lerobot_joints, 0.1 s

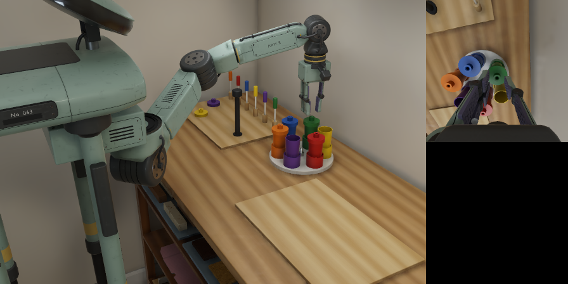R joints -44 110 83 65 -106 -104 -104, 821 102 153, 0 0 -100, 98 -17 0, 30. Torso joints 611. Base. Camera -38 -1025 747, 37 81 -45, 90 -43 -3
{"j1.pos": -44.5, "j2.pos": 110.4, "j3.pos": 83.0, "j4.pos": 64.9, "j5.pos": -106.0, "j6.pos": -104.4, "j7.pos": -103.7, "grip.pos": 25, "t1.pos": 610.8, "forward.pos": 0.0, "left.pos": 0.0, "turn_left.pos": 0.0}

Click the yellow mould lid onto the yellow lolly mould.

{"j1.pos": -47.1, "j2.pos": 111.7, "j3.pos": 82.0, "j4.pos": 63.4, "j5.pos": -106.4, "j6.pos": -106.2, "j7.pos": -100.2, "grip.pos": 25, "t1.pos": 610.6, "forward.pos": -0.2, "left.pos": 0.0, "turn_left.pos": 0.0}
